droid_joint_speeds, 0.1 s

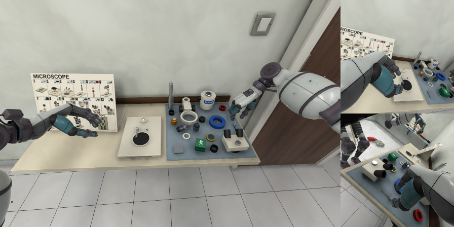R joints 90 50 -58 68 107 -89 -89, 770 -391 812, 0 0 -100, -19 98 0, 17, tips 22 32 153, 23 84 155, 9 55 93. L joints 33 34 15 133 61 -81 48, 594 253 960, 11 -70 -70, -99 -15 0, 32, tips 21 -32 153, 33 -84 155, 9 -84 154. Torso joints 395. Base. Head -3 43. Camera 232 -4 1351, 73 -4 -68, -5 -100 0

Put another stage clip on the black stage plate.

[-0.13, -0.03, 0.03, -0.07, -0.04, 0.18, 0.02, 0.85, 0.000, 0.000, 0.000, 0.000, 0.000, 0.000, 0.000, 0.000, 0.000, 0.01, 0.00, -0.01, 0.00, -0.01, 0.00, 0.01, 0.73, 0.000, 0.000, 0.000, 0.000, 0.000, 0.000, 0.000, 0.000, 0.000, 0.000, 0.000, 0.000, 0.00, 0.00, 0.00]
